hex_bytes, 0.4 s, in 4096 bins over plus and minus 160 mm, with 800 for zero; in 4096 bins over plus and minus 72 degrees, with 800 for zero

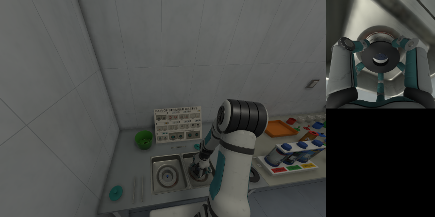R 265 821 407, 0 100 0, 26 0 97, 92, tips 0 -54 146, 52 -17 146, 32 44 146, -31 44 146, -51 -16 146. Base. Camera 1649, 0 57 82, 100 0 0

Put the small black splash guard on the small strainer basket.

7F880096C8017FD80982B80080080080E80F8008008008008008008008007ED7FF800800800
